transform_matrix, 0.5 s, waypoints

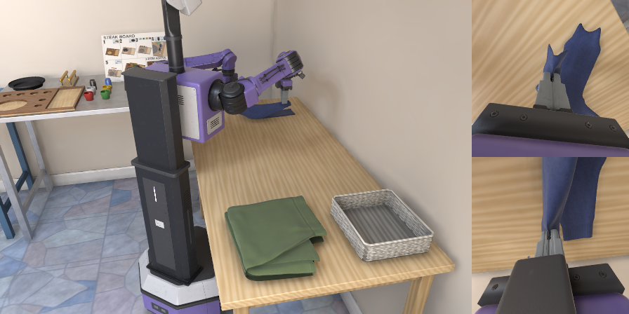R 623 -225 100, 2 0 -100, 74 67 2, 4. L 556 63 100, 3 0 -100, 96 -28 3, 4. Base. Camera -1122 -932 815, 76 44 -49, 49 -87 -2
right matrix: -0.670 0.742 0.019 0.623 0.743 0.670 0.003 -0.225 -0.010 0.016 -1.000 0.100; gripper: 0.004
left matrix: 0.282 0.959 0.029 0.556 0.959 -0.282 0.003 0.063 0.011 0.027 -1.000 0.100; gripper: 0.004
base: 0.000 0.000 0.000

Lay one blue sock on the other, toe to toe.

right matrix: -0.668 0.740 0.079 0.667 0.743 0.669 0.018 -0.216 -0.039 0.071 -0.997 0.064; gripper: 0.005
left matrix: 0.282 0.955 0.088 0.599 0.959 -0.284 0.012 0.073 0.036 0.081 -0.996 0.063; gripper: 0.005
